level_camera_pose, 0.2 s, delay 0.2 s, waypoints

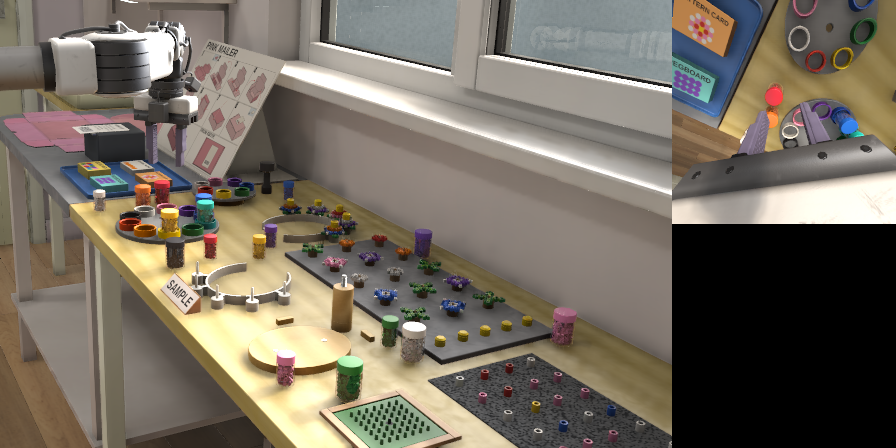R -306 391 1571, 0 100 0, 97 0 -22, 44. Base. Camera 488, 2 31 95, 100 -5 0
R424598643500600500597500478044 B500500500

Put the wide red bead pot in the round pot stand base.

R421604646499600500597501478044
